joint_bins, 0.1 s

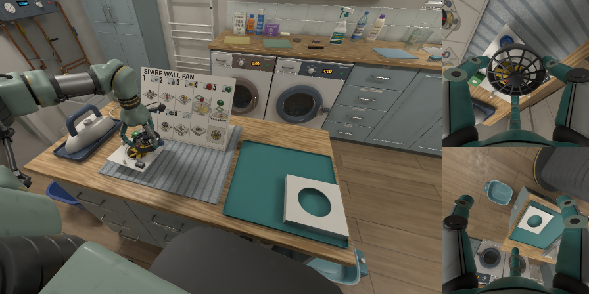R joints 132 66 -100 111 -120 143 82, 368 -363 341, 0 -1 -100, 0 100 -1, 142, tips 0 -82 147, 71 41 147, -71 41 147. L joints 111 71 -119 95 -113 96 -113, 451 483 112, 0 -1 -100, -26 -97 1, 93, tips 0 57 147, 48 -27 147, -45 -26 147. Torso joints 360. Base. Head 22 45. Camera 100 35 569, 65 26 -71, 38 -93 0

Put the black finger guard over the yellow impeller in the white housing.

128 129 127 127 127 128 126 255 128 128 128 128 128 128 128 128 128 128 127 128 129 128 129 129 140 128 128 128 128 128 128 128 128 128 128 125 138 129 128 128
